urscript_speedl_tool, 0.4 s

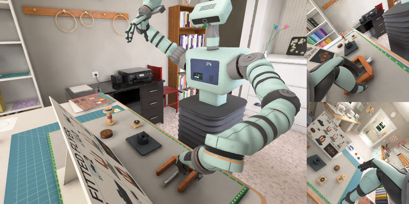R -71 -3 806, 0 100 0, -80 0 -60, 81, tips 13 -10 103, 18 89 104, 3 90 105. L 105 384 364, 16 97 16, 71 0 -71, 28, tips 13 -19 104, 18 -60 105, 4 -59 105. Base. Camera 426, -1 37 93, 100 3 0

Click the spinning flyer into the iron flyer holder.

speedl(in_tool([0.000, 0.000, 0.000, 0.00, 0.00, 0.00]), a=5) # right
rq_move(0) # right
set_thumb([0.000, 0.000, 0.000]) # right
set_index([0.000, 0.000, 0.000]) # right
set_middle([0.000, 0.000, 0.000]) # right
speedl(in_tool([-0.006, 0.000, 0.027, 0.00, 0.00, 0.00]), a=5) # left
rq_move(194) # left
set_thumb([0.000, -0.010, 0.000]) # left
set_index([0.000, 0.009, 0.000]) # left
set_middle([0.000, 0.009, -0.002]) # left
set_base([0.000, 0.000, 0.000])
